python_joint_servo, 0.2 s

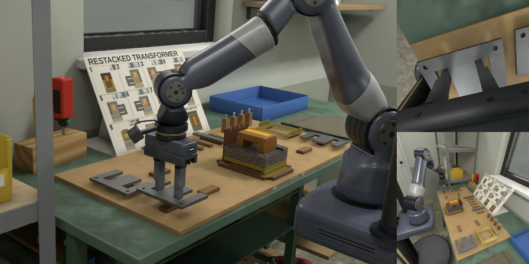R joints -54 41 81 1 58 143, 344 392 936, -1 0 -100, 100 1 -1, 44. Torso joints 517. Base. Camera -356 1169 1375, 60 -75 -28, -77 -64 6
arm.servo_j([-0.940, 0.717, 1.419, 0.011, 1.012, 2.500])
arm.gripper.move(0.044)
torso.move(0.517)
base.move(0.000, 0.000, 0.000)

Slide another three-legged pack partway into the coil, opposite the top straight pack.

arm.servo_j([-0.910, 0.664, 1.479, 0.010, 1.006, 2.470])
arm.gripper.move(0.034)
